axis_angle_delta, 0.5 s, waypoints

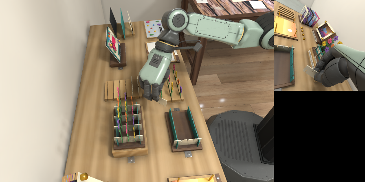R 587 256 118, 3 5 -100, 39 92 5, 0, tips 19 49 148, 30 64 149, 9 64 149, -14 51 68. Base. Camera 532 702 658, 18 -63 -75, -98 -21 -6

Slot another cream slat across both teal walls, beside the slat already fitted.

position: -11.3 7.7 -1.7; rotation: 0.00 0.01 1.00 35.5; gripper: 0.0; thumb: 0.2 1.9 -0.7; index: -0.2 -0.9 -0.3; middle: -0.1 -0.9 -0.5; ring: 0.0 0.0 0.1
base: 0.0 0.0 0.0
